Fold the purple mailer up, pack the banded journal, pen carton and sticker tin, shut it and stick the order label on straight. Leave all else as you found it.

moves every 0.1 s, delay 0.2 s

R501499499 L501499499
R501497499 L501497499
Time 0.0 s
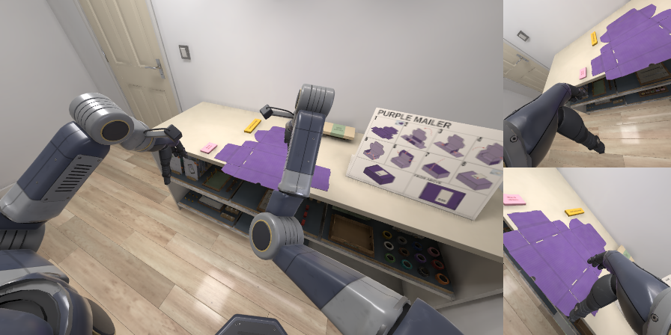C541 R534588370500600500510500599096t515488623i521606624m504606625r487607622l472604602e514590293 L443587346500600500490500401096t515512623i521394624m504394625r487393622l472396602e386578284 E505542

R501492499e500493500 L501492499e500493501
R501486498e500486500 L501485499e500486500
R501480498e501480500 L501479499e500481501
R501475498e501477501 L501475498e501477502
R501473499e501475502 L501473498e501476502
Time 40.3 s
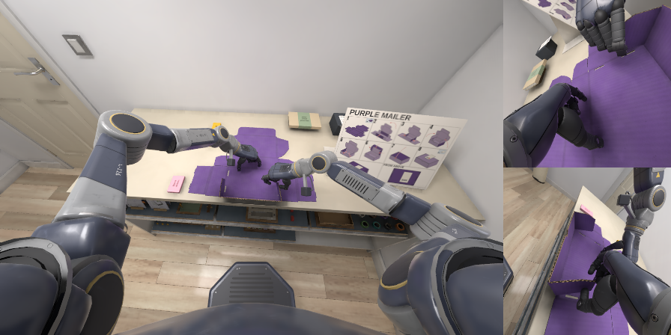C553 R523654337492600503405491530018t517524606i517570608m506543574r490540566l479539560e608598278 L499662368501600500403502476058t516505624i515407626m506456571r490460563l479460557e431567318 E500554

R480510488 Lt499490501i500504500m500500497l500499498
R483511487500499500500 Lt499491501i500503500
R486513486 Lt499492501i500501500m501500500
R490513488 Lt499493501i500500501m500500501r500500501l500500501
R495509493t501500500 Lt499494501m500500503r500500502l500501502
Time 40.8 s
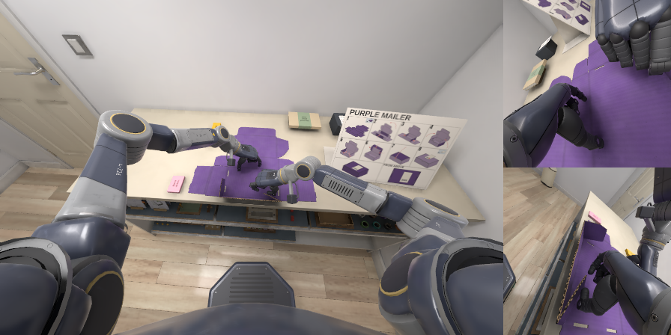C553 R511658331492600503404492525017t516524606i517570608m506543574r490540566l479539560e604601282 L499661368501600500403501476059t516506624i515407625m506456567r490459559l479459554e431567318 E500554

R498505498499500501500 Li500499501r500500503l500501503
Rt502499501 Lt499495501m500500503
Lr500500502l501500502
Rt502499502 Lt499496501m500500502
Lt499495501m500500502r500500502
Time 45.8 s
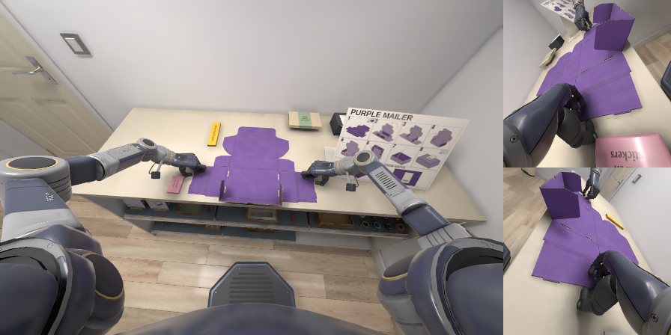C554 R568665348488599504409488538018t517524606i517570608m506543574r490540566l479539560e611602265 L437666359512599503404512477018t517476606i517430607m506456574r490460566l479461560e393574293 E500554

R494500500 L506500498
hold
Rt501502499 Lt502498499
L504500499
R496499499t501503498 L504499499t502497499
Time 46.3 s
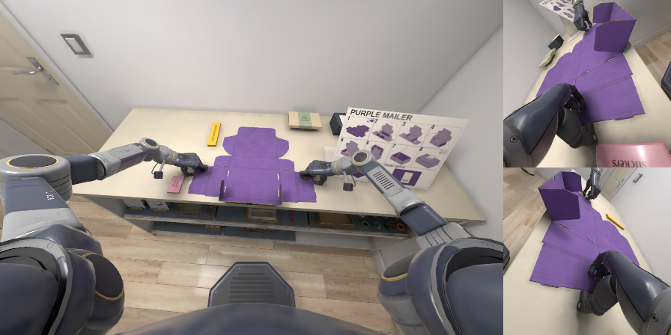C554 R566665348489599504408488539020t516522607i517570608m506543574r490540566l479539560e610602265 L438665359511599503403512477020t516478607i517430607m506456574r490460566l479461560e393574294 E500554

R496497499 L504497499
R496495499t502504498 L504495498
R496494499 L504494498t502495498
R496493498t502505498e502495502 L505493498
R495491499 L506491498
R494490499 L507490497t502494497
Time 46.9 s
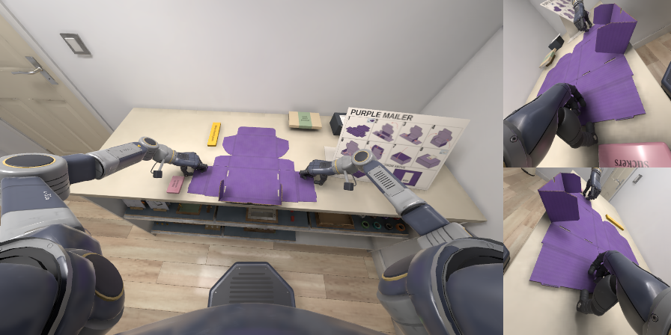C554 R566664348489599504408488538020t516522607i517570608m506543574r490540566l479539560e611602265 L438664359511599503403512477020t516479607i517430607m506456574r490460566l479461560e393573293 E500554

R493489499t502506497 L508489497
R491487499 L510487497t502493497
R488485499t502507497 L512485498
R485484500 L516484497t502493498
R482484500 L518484497
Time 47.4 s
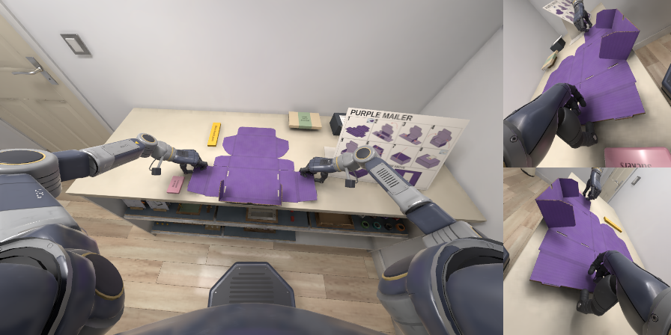C554 R565659348489599504408488538019t516522606i517570608m506543574r490540566l479539560e612599265 L440659359511599503403511477020t516478606i517430607m506456574r490460566l479461560e392569293 E500554

R480486500t503506498e502494507 L521487497
R482489500501500501500e501495506 L519490497t502494499
R496494499502500504500t502504501 L506494498501501495500
R511498498503500508500t501502502 L490499500502500491500t502497501
R519502497504501509500t499497502 L480501500502499490500t499503502
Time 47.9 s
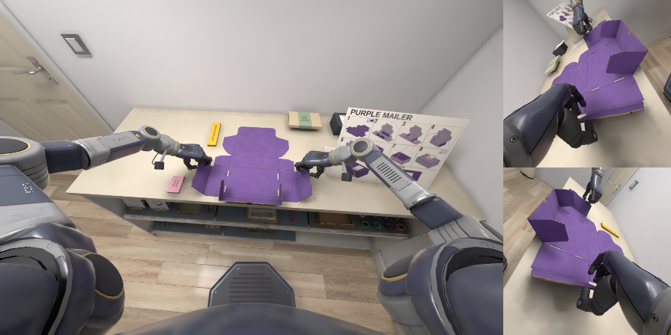C554 R558650349489599505408488538015t518526603i517570608m506543574r490540566l479539560e614596268 L447650359511599503403512477016t517474604i517430607m506456574r490460566l479461560e392562294 E500554

R520505497504501509500t498496502 L479505499502500491500t499505502
R520511497503500508500t498496501 L480511500502500492500
R519517498503500507500 L482517501502500492500t499503501
R516521498503500507500 L485521501502500493500
R511520498503500506500e493509502 L490520500502500494500
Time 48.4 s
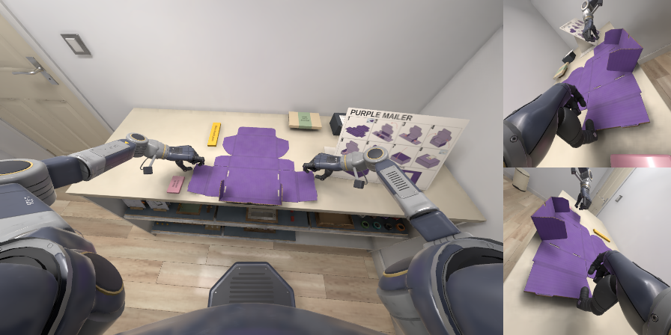C554 R566653348474596511412471537016t517525606i517570608m506543574r490540566l479539560e611603260 L439653359528596507407528478017t518475606i517430607m506456574r490460566l479461560e389573288 E500554

R505512498 L495512499501500496500
R501504499500500501500
R500500499
hold
hold
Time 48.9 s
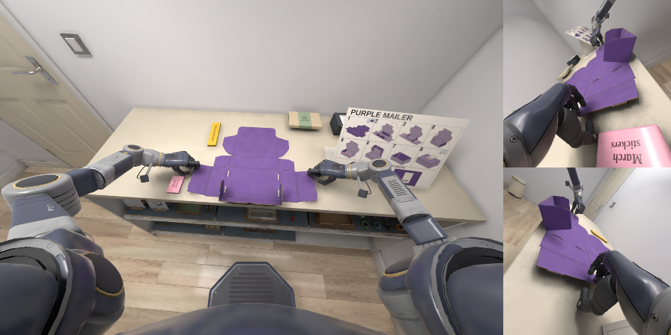C554 R570661348465593514415462536017t517524606i517570608m506543574r490540566l479539560e608607259 L434661359537593509410538479018t517476607i517430607m506456574r490460566l479461560e392583288 E500554

hold
R493504500 L506505498
R487508500 L512509498
R484506500 L515506498
R484500500 L515500498
R485492500 L515493497
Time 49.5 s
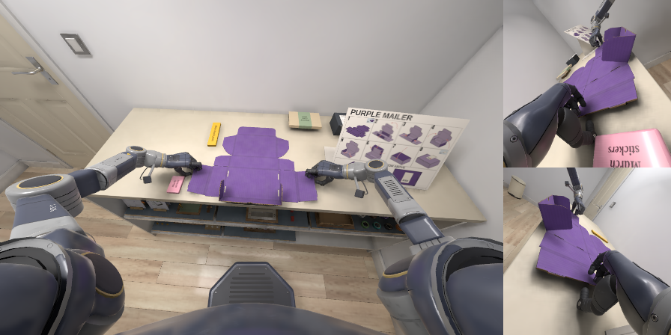C554 R567663348465593514415463536017t517524606i517570608m506543574r490540566l479539560e607608260 L437663359536593509410537479018t517476607i517430607m506456574r490460566l479461560e393585288 E500554

R486484501 L515484498
R487479500e505494501 L514478498
R485478500e506493502 L515478497
R483479500e504494503 L517480497
R481482500t501500500 L519482498
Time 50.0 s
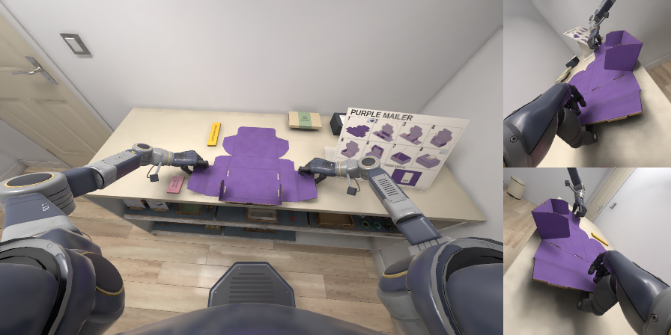C554 R560657349466593514415463536018t516524606i517570608m506543574r490540566l479539560e607608260 L445657358536593509410537479018t517477607i517430607m506456574r490460566l479461560e390580287 E500554

R478486501 L522485498
R477490501 L523489497t501499499
R485494500 L515494498
hold
hold
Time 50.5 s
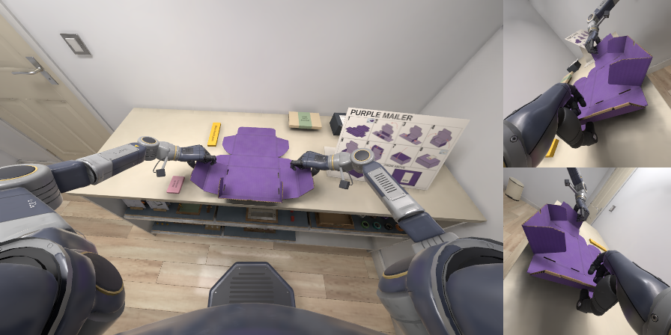C554 R549649350466593514415463536019t517523607i517570608m506543574r490540566l479539560e608606262 L455649358536593509410537479019t516477607i517430607m506456574r490460566l479461560e389574288 E500554

Lt501498499
hold
hold
R511505498500500499500t501502499l499500500 L490504499499500501500t501497499l501501500
R523509497499500498500e504496498 L478509500499500502500
R529508497498500497500 L471508502499500504500t500498499
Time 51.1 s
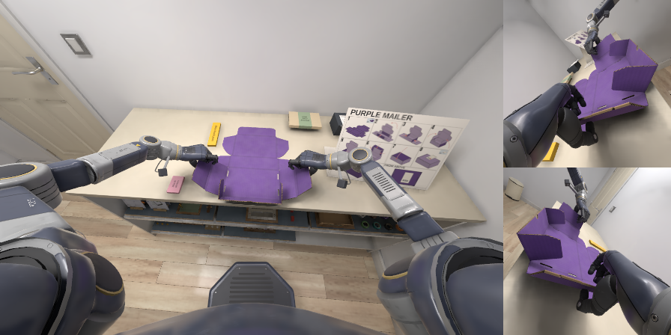C554 R548648350466593514414463536019t517523607i517570608m506543574r490540566l479539560e608606262 L456648358536593509409537479019t517477606i517430607m506456574r490460566l479461560e389574288 E500554

R529503497498500495500t500501500l501500500 L471503502499500505500
R526494501497502493500t499500500l501500500 L475494505498498507500t500501500l500499500
R519487507496505491500 L482487509498495509500t500501501
R506487520497507492500e507479520 L497486520498493509500
R493491532497509494500t500499500e499482532 L512491530498491507500
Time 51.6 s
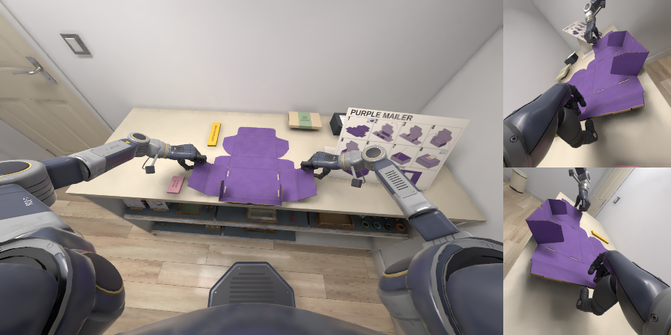C554 R563649349475596511412473540017t517524606i517570608m506543574r490540566l479539560e612602261 L442650360526596507407527476017t517475605i517430607m506456574r490460566l479461560e388572288 E500554

R485499540497509495500e491486538 L522499537498491505500
R481505542499509496500e484492539 L525505539499491504500
R481512534499508497500e482497532 L524513531499492503500
R482519523499507498500e482502524 L521519520499493502500
R483527511499506498500e483508516 L518527508500494503500
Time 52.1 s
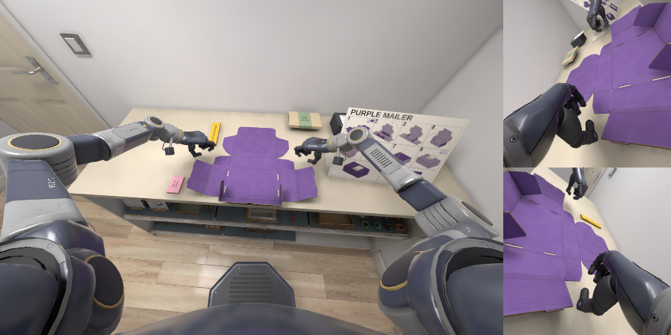C554 R558649368486599508417484554018t517524606i517570608m506543574r490540566l479539560e610594277 L450649378515599506410516460017t517476606i517430607m506456574r490460566l479461560e398566299 E500554

R485530503499504497500e485510509 L515530501500496503500
R491520500500502498500e490508505 L509519499
R497507499e496503502
L500500498501499500500
L500499498
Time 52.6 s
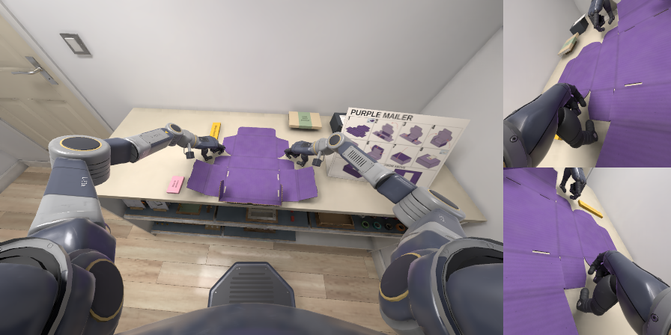C554 R551661374490599507421488561018t517524606i517570608m506543574r490540566l479539560e602597285 L457661382511599506412512454017t517476606i517430607m506456574r490460566l479461560e409574306 E500554

L500499499500500500500
L500499499
hold
R500500499 L500500499
R500504499 L500504499
R499508499 L501508498
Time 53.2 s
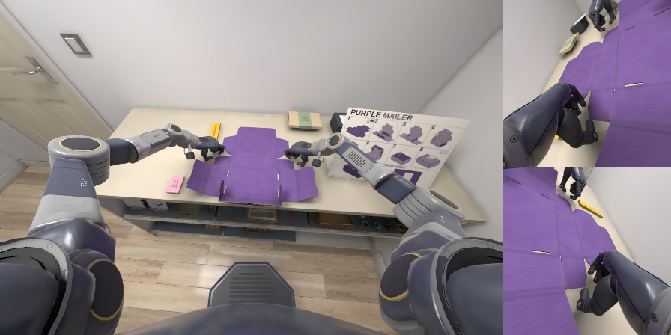C554 R551661373490599507421488561018t517524606i517570608m506543574r490540566l479539560e602597284 L457661382511599506413512453017t517476606i517430607m506456574r490460566l479461560e408574306 E500554

R499510499 L501510498
R499510498 L500509498
R496506498 L503506498
R493501499 L506501499
R491500500 L508500498
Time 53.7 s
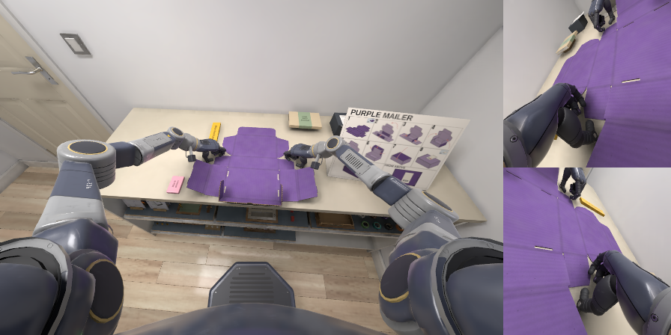C554 R551665373490599507421488561018t517524606i517570608m506543574r490540566l479539560e601599284 L457665381511599506412512453017t517476606i517430607m506456574r490460566l479461560e410577306 E500554

R492500500 L508500498t500501500
R492500499t501501500 L508500498
Rt502502500
Rt503503500 Lt502498499
hold
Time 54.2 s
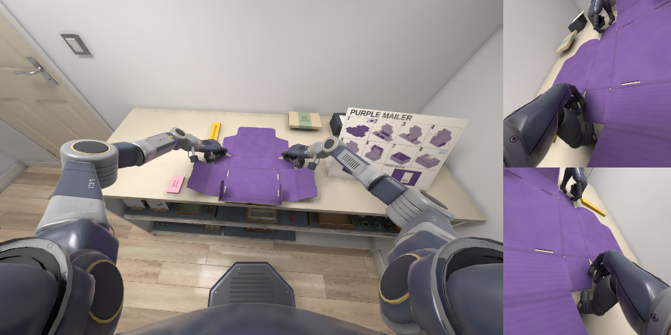C554 R549665374491599507421488561020t515522607i517570608m506543574r490540566l479539560e600599286 L459665382510599506413512453020t515478607i517430607m506456574r490460566l479461560e411577307 E500554

R495499499t504504499 L506499498t503497499
R495497499t504505498 L506497498
R495496499t505506498 L506496497t504496498
R495494498 L506494497t504495498
R494492498t505507497 L507492497
R493491498t505507497 L507491496t505494498
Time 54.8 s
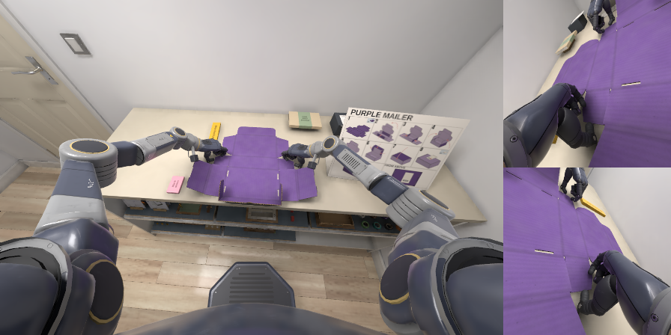C554 R549665374491599507421489561021t515521608i517570608m506543574r490540566l479539560e600599285 L459665382510599506413512453021t515479607i517430607m506456574r490460566l479461560e410576306 E500554

R492490498t506508497e502493504 L508491496t505494497
R491489498t506508497 L509490497t505493497
R489487498t506509497 L511488497
R487486498t506509497 L514486496t505492497
R484485499t506509497 L517485496
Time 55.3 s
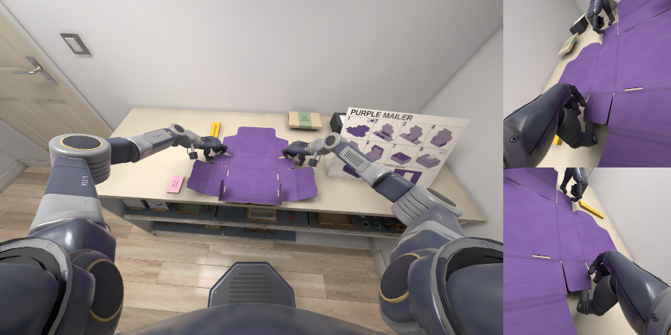C554 R548660374491599507421488561020t516521607i517570608m506543574r490540566l479539560e602596286 L460660382510599507412512453020t516479607i517430607m506456574r490460566l479461560e409573306 E500554

R481486499 L519486496
R479488499 L521489496t504494499
R482492500500500501500 L519492497500500499500
R496496499503501504500t503502502 L505496498502500496500t503497501
R510499497505501506500t501499503e506512484 L489500499504500493500t502499503
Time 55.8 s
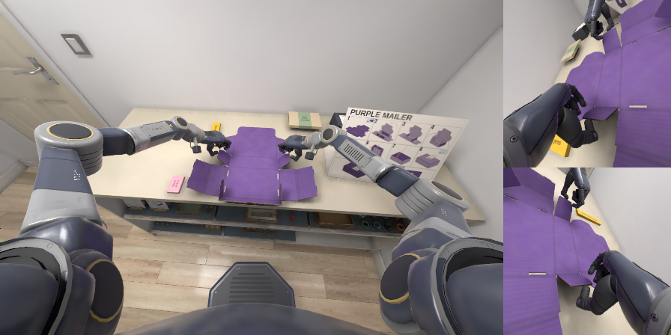C554 R542651375490599507421488560013t519528602i517570608m506543574r490540566l479539560e602592289 L466651382510599506413512453016t518474603i517430607m506456574r490460566l479461560e409565308 E500554

R518503496506500507500t500497504e505517480 L481503499505500492500t500501503
R520505497506500508500t498495504e502519480 L479505499505500491500t499503504
R521511497506500507500t496495502 L479510499504500492500t497504502
R520516497505500507500 L481516500504500493500t497504501
R515520497504500506500 L485520500504500493500
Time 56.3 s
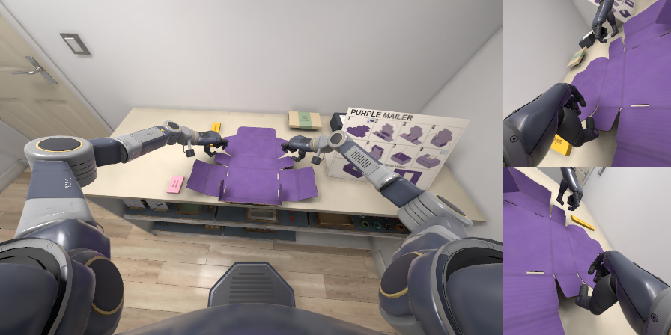C554 R546651374480597515424475559014t521528606i517570608m506543574r490540566l479539560e604598281 L462651381522597512415525454014t520472605i517430607m506456574r490460566l479461560e403573302 E500554

R511520498504500505500t499499500 L489521499503500494500
R505512499503500503500 L494513499
R501504499 L499504499501500499500
hold
hold
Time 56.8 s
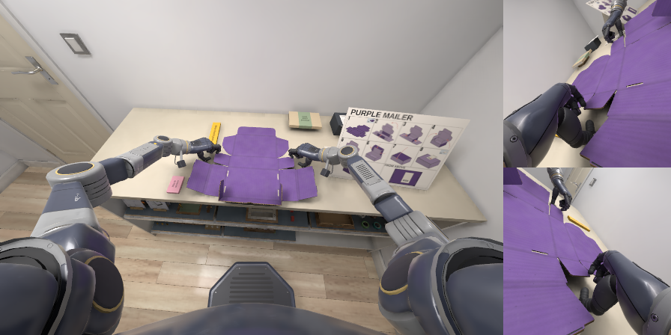C554 R553660374470593523427463557017t517524607i517570608m506543574r490540566l479539560e600608274 L455660382533593517418537456018t517476606i517430607m506456574r490460566l479461560e403586298 E500554

L499498499
hold
L505490499498500503500
L515474499495501509500
R498500499 L527472496494504512500
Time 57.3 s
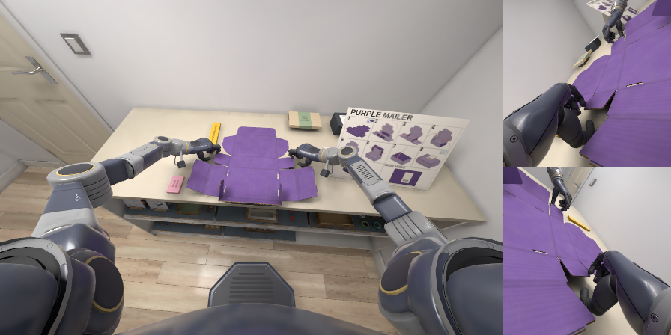C554 R553661374470593523427463557017t517524607i517570608m506543574r490540566l479539560e600609275 L455660382533593518418538456018t517476606i517430607m506456574r490460566l479461560e403586298 E500554

R497501499 L540484493495508513500
R496502500 L548495491495511512500
R496502500 L550498491495511512500
R495502500 L546501492496511511500
R494501500 L539504492497509509500
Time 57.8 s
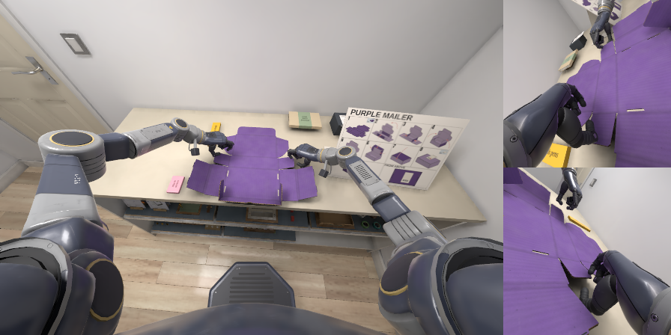C554 R552661374470593523427463557017t517524607i517570608m506543574r490540566l479539560e599609275 L471652379514599507408516463018t517476606i517430607m506456574r490460566l479461560e410569308 E500554

R492500500 L527511494498506507500
R490499499 L513519497499503503500
R489499499 L503525498
R489499500e499497506 L499526498500501500500
R489493500 L499520498
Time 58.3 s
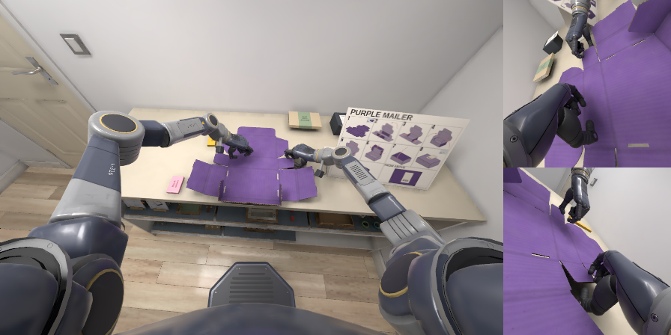C554 R548662374470593523427463557017t517524607i517570608m506543574r490540566l479539560e597610276 L488657376500600500403500476018t517476606i517430607m506456574r490460566l479461560e428568315 E500554

R488482500 L500510498
R486477500499500499500 L500502499
R482477500498500498500
R477481501498500497500
R473487501497500496500e500481520 Lt499501500
